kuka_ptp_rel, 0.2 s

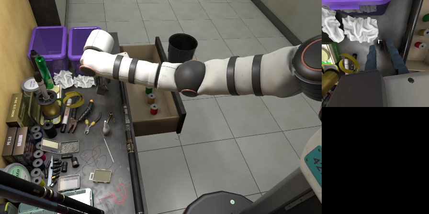R joints 45 32 40 8 -78 50, 479 -539 759, 10 -30 -95, -95 -30 0, 29. Torso joints 690. Camera 446 64 1344, -21 -61 -77, -97 21 10

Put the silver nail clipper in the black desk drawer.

PTP_REL {A1 0.99, A2 -0.88, A3 -4.61, A4 -0.91, A5 3.79, A6 -0.11}
